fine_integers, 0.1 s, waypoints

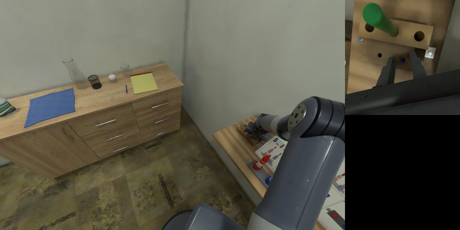R 637 80 36, 34 -1 -94, -4 -100 0, 30. Base. Camera 5 199 732, 54 38 -75, 58 -81 0
63689,7984,3570,30888,-669,5458,3046,0,0,0

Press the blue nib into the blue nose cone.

63670,7968,3645,30886,-660,5464,3046,25,61,0
